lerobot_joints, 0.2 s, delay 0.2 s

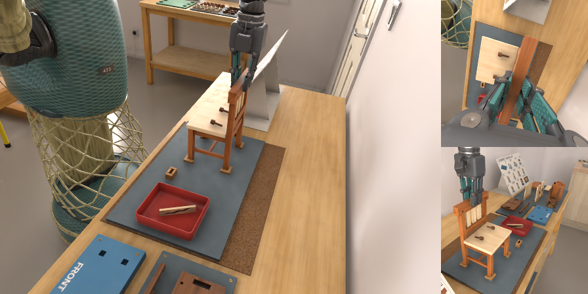R joints 133 14 58 90 -47 -76 -50, 726 71 278, -1 -1 -100, 95 32 -1, 20. Torso joints 508. Camera 1107 -549 612, -45 65 -61, 78 62 8
{"j1.pos": 132.8, "j2.pos": 13.8, "j3.pos": 58.1, "j4.pos": 90.2, "j5.pos": -47.0, "j6.pos": -75.9, "j7.pos": -49.9, "grip.pos": 18, "t1.pos": 508.1}

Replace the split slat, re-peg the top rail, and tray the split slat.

{"j1.pos": 132.8, "j2.pos": 13.7, "j3.pos": 58.1, "j4.pos": 90.2, "j5.pos": -46.9, "j6.pos": -75.8, "j7.pos": -49.5, "grip.pos": 30, "t1.pos": 508.1}
